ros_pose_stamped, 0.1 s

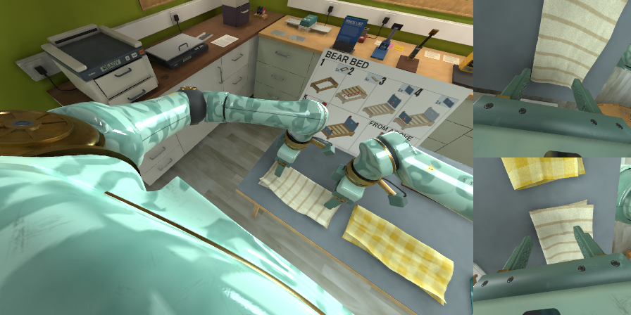R 425 -78 64, -1 0 -100, -100 1 1, 75. L 428 92 64, -2 1 -100, -100 1 2, 75. Base. Head 37 56. Camera 97 43 545, 44 34 -83, 60 -80 0
right_pose: {position: {x: 0.4248, y: -0.0781, z: 0.0639}, orientation: {x: 0.703, y: -0.711, z: 0.000, w: 0.004}}
right_gripper: {position: 0.0746}
left_pose: {position: {x: 0.4277, y: 0.0917, z: 0.0639}, orientation: {x: 0.704, y: -0.710, z: -0.010, w: 0.002}}
left_gripper: {position: 0.0746}
base: {forward: 0.0000, left: 0.0000, turn_left: 0.000}
head: {pan: 0.649, tilt: 0.981}

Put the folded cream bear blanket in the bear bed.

right_pose: {position: {x: 0.4467, y: -0.0782, z: 0.0624}, orientation: {x: 0.703, y: -0.711, z: 0.001, w: 0.002}}
left_pose: {position: {x: 0.4500, y: 0.0894, z: 0.0624}, orientation: {x: 0.704, y: -0.710, z: -0.007, w: 0.000}}
base: {forward: 0.0000, left: 0.0001, turn_left: 0.000}
